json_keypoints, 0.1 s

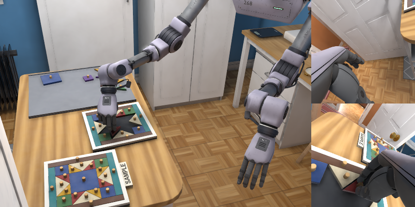R 599 -385 48, 1 1 -100, 84 55 1, 4, tips 15 37 125, 21 59 126, 5 53 125, -11 40 62, -27 39 56. L 594 186 104, 0 0 -100, -100 0 0, 96, tips 15 12 123, 26 -105 124, 5 -106 125, -16 -106 122, -40 -102 103. Base. Camera 1418 331 894, -70 -44 -56, -54 84 1
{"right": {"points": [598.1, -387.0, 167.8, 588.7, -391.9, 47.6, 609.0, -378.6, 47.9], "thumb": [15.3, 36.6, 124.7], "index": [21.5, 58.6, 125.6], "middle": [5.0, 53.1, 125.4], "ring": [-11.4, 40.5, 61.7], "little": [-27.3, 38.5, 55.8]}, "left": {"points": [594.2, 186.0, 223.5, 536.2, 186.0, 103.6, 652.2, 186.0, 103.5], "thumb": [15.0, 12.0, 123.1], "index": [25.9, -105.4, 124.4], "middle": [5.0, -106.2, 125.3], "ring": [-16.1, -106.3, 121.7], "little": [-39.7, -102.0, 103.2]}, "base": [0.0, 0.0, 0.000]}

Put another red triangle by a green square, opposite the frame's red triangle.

{"right": {"points": [598.4, -387.5, 163.4, 591.5, -392.2, 43.3, 607.9, -380.8, 43.6], "thumb": [15.9, 40.6, 123.7], "index": [21.5, 54.9, 124.5], "middle": [5.0, 52.8, 125.4], "ring": [-11.4, 40.4, 62.5], "little": [-27.1, 38.6, 55.7]}, "left": {"points": [594.4, 185.8, 223.7, 536.4, 185.8, 103.7, 652.4, 185.8, 103.6]}, "base": [0.0, -0.1, 0.000]}
